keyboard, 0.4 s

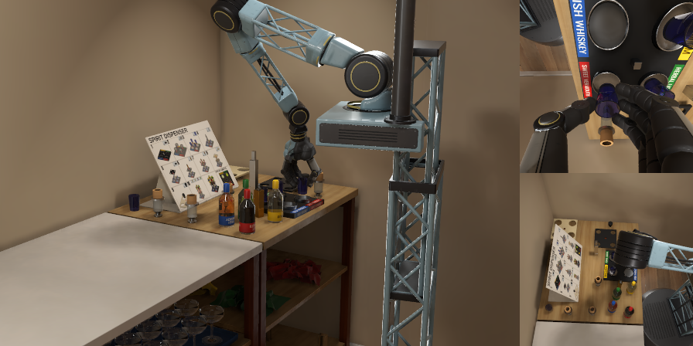R 167 729 2811, 12 96 25, -84 -3 55, 34, tips 0 -28 176, 30 23 177, 0 30 178, -30 22 177. Base. Camera 827, 0 24 97, 100 -1 0

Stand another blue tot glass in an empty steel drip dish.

> f1 s1 x15
